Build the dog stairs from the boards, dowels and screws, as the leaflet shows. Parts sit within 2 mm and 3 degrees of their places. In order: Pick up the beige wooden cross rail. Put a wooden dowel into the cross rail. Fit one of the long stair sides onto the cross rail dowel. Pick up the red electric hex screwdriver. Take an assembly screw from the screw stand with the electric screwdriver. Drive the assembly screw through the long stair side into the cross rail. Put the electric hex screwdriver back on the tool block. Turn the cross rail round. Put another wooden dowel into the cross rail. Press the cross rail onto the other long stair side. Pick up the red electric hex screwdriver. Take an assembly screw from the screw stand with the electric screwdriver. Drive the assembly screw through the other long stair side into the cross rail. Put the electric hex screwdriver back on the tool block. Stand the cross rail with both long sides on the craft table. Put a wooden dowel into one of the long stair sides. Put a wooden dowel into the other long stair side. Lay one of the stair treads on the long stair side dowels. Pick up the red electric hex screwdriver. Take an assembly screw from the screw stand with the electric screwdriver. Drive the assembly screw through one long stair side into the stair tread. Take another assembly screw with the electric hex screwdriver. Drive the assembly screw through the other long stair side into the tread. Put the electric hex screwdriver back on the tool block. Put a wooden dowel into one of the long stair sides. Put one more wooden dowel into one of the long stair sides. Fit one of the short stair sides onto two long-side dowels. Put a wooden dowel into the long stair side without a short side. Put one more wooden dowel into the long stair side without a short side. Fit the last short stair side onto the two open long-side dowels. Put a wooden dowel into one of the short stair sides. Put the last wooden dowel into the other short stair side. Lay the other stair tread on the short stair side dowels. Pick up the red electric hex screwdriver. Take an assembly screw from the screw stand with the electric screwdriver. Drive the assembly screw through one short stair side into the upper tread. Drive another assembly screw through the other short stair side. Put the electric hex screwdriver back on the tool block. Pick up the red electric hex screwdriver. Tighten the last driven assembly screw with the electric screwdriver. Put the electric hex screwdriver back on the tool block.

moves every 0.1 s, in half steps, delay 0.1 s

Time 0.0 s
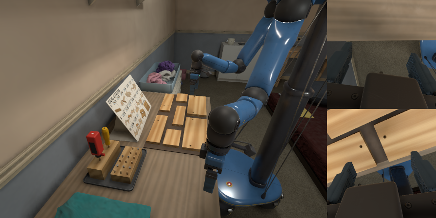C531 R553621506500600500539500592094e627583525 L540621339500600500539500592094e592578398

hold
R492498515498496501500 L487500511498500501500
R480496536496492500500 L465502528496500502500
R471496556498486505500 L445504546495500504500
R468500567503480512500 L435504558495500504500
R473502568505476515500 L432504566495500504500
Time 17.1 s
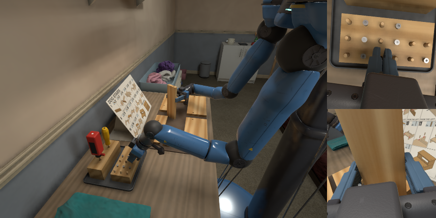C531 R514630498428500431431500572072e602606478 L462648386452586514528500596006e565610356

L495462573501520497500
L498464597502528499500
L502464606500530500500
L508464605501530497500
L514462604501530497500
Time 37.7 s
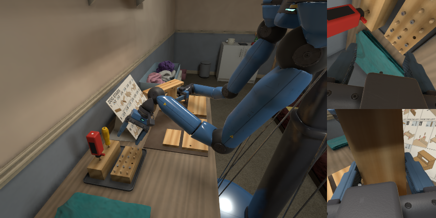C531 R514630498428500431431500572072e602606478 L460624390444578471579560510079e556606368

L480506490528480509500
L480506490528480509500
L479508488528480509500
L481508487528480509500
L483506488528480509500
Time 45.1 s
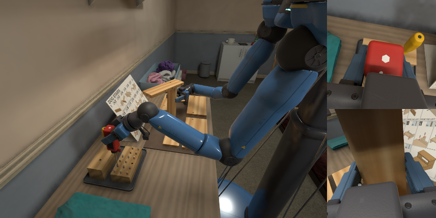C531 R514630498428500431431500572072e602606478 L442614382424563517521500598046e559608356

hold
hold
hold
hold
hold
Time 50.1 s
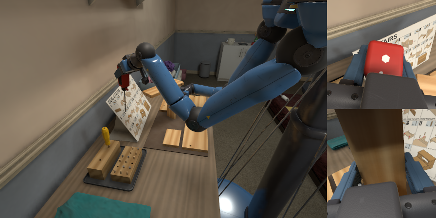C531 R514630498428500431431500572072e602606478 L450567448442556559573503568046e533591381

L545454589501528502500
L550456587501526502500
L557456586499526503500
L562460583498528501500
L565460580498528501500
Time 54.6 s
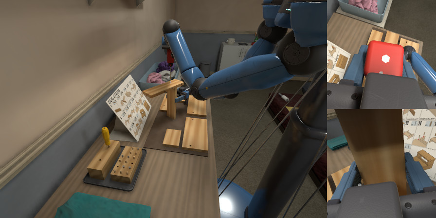C531 R514630498427500431431500573072e602606477 L513556507505563578600499495046e542573412

hold
L499524503
L497524504
L497524504
L497524504
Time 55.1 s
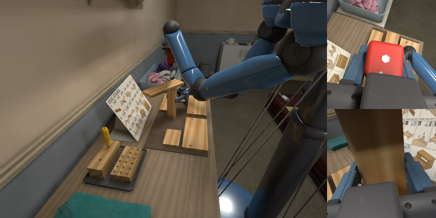C531 R514630498427500432432500573072e602606477 L513557507504562578600499495046e542574412

L499524503
L499524503
L499524503
L499524503
L499524503
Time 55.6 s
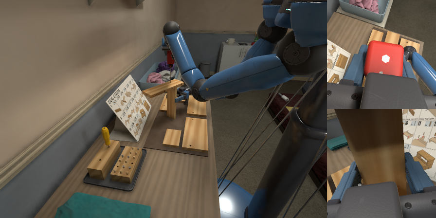C531 R514630498427500432432500573072e602606477 L513558507504562578600499496046e543575412

L498526505
hold
L499526503
L499526503
hold
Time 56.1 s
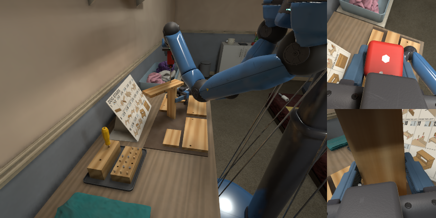C531 R514630498427500432432500573072e602606477 L513558507504562578600499496046e543575412

L500526504
L500526504
L499526503
L499526503
L499526503
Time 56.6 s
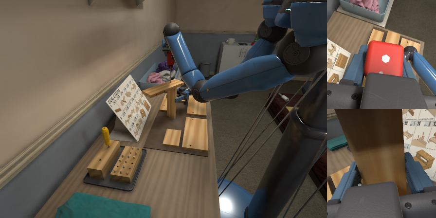C531 R514630498426500432432500574072e602606477 L513559507503562578600499496046e543576411

L500528504
hold
L500528504
hold
L499528503
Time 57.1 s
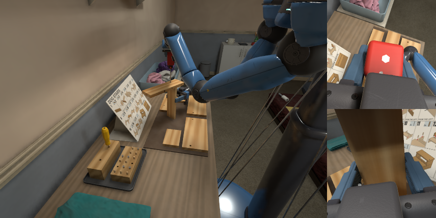C531 R514630498426500433433500574072e602606477 L513560507503562578600499497046e543576411

L499528503
L500528504
L500530504
hold
L500530504
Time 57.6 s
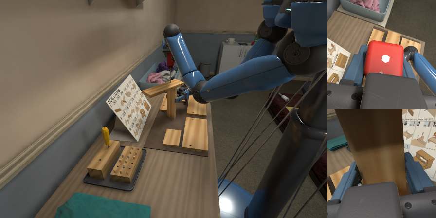C531 R514630498426500433433500574072e602606477 L513560507503562578600499497046e544576411

hold
L500530504
L500530504
L499532503
hold
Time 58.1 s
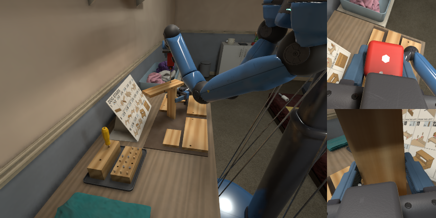C531 R514630498426500433433500574072e602606476 L512561507503562578600499497046e544577410

hold
hold
hold
hold
L500526504
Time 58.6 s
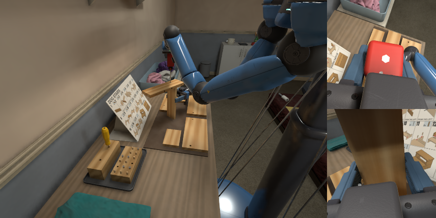C531 R514630498426500433433500574072e602606476 L512562507503562578600499498046e544577410

hold
hold
hold
hold
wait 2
L500506504
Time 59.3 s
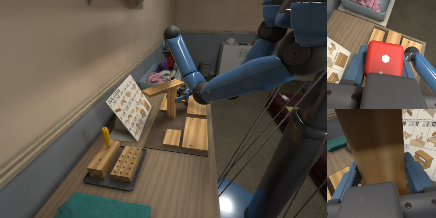C531 R514630498425500434434500575072e603607476 L512562507502562578600499498046e544577410

L500490504
L502486504
hold
hold
hold
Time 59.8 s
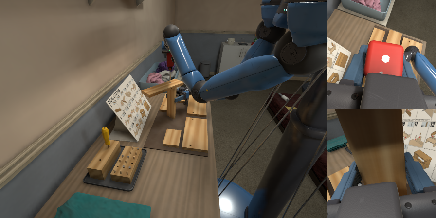C531 R514630499425500434434500575072e603607476 L512562508503563577600499497046e544576411

hold
hold
hold
hold
L499470498
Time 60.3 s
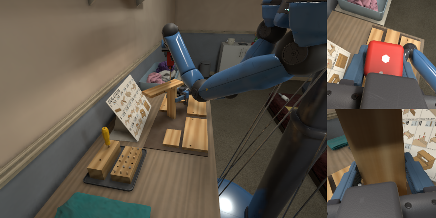C531 R514630498428500431431500572072e602606477 L512560508505563577600499494046e543575412

L491444495500498500500
L462450481501488502500
L429476463501480502500
L410496452503474501500
L405506446504472503500
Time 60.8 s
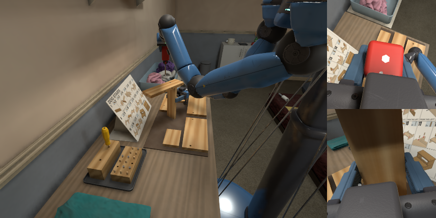C531 R514630499428500431431500572072e602606477 L499552501494563578600500507046e537571410

L408510442504472503500
L410508441503472501500
L412508438503470501500
L413508435502470504500
L416506432502472504500
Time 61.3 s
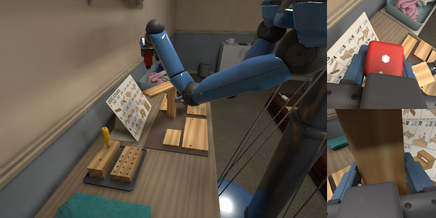C531 R514630498428500431431500572072e602606477 L474555484472560575594502534046e531576401

L417504429504472503500
L419502428504472505500
L422500426504472505500
L425500423504470505500
L426502420504470505500
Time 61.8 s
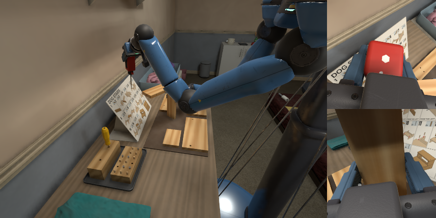C531 R514630498428500431431500572072e602606477 L452556464451556566581503558046e526579391

L429502417504472505500
L431502416505472506500
L434504414506472504500
L438508412504472505500
L443514410504472505500
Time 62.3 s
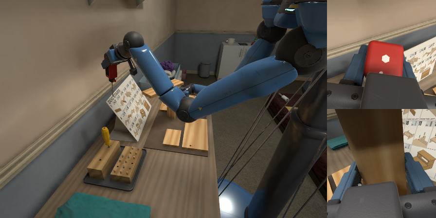C531 R514630498428500431431500572072e602606478 L433557440432551553563503578046e524582382

L448524410504472503500
L454532409503472501500
L459540411502474499500
L467552414501476497500
L475562416498478496500
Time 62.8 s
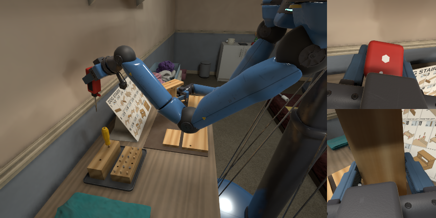C531 R514630498428500431431500572072e602606478 L421566417422550538544501590046e525586374

L487570422499480494500
L494576427497482490500
L500580431497482488500
L505582436497484488500
L514586442497486488500
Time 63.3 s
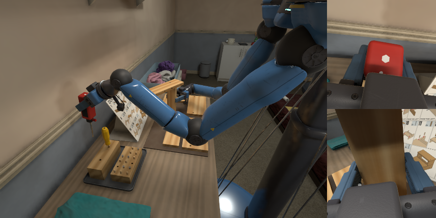C531 R514630498428500431431500572072e602606478 L418589395421558521526500597046e532595364

L517584448496488487500
L514572464497492490500
L509554482500496496500
L505530493499498498500
hold
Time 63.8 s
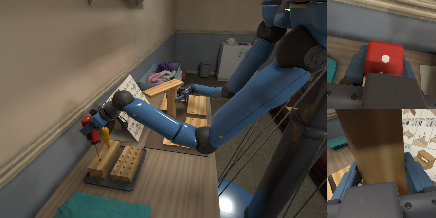C531 R514630498428500431431500572072e602606478 L421607387424563515519500598046e538599361

hold
hold
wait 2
L503506501
L503514501
L503518501
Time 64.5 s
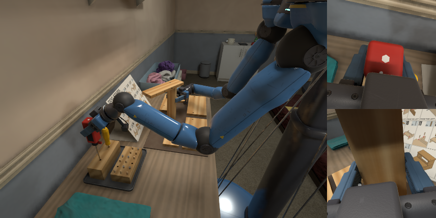C531 R514630498428500431431500572072e602606478 L422608387424564515519500598046e539599361

L500516500
L502516499
L502516499
hold
hold
